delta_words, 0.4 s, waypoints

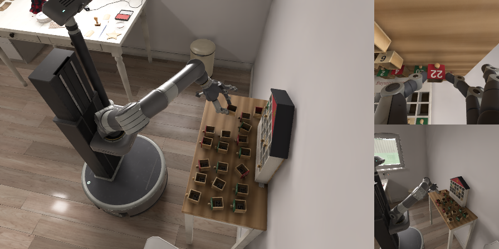R 205 967 809, 63 76 -15, 28 -4 96, 41, tips 0 -34 176, 30 109 169, 0 30 178, -30 108 169. Base. Camera 1050, 0 81 58, 100 1 0

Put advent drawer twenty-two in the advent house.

R right 18 up 18 near 79 ccw 5 close 15t500504499i500499500m500494498r500500499
